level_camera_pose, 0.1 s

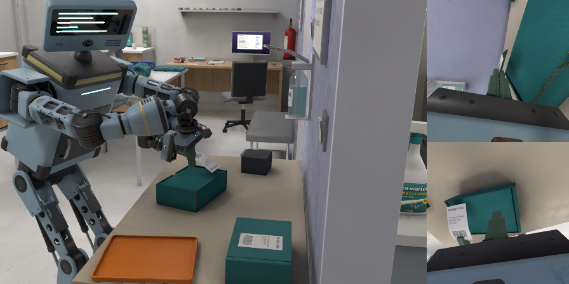R -68 508 1502, 9 98 18, -45 20 -87, 0. L -74 530 1666, 89 21 -42, -18 98 10, 0. Base. Camera 672, 0 28 96, 100 -1 0
R483627626509598518455520413000 L481632667589521458482598510000 B500500500

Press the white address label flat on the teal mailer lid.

R484628627509598518455520413000 L473633655588521457482598510000
